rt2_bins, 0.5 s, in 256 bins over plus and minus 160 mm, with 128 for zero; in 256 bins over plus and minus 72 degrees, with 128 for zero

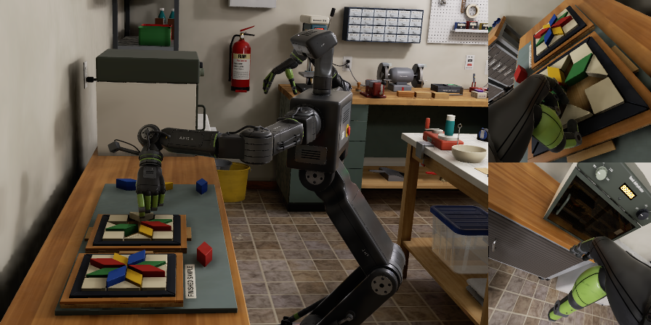R 249 -320 261, -1 0 -100, 97 26 -1, 96, tips 15 -12 123, 21 106 124, 4 106 125, -13 107 122, -28 104 102. L 353 685 39, 5 5 -100, 46 -89 -2, 16, tips 17 -25 106, 18 -68 108, 6 -44 67, -10 -41 59, -22 -41 54. Base. Camera -382 2106 615, 29 -92 -25, -95 -31 4

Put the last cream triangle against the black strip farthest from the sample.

0 128 128 128 128 128 128 0 128 128 128 128 128 128 128 128 128 128 128 128 128 128 128 128 127 122 128 128 128 222 128 128 128 128 128 128 128 128 128 128 128 128 128 128 128 128 128 128
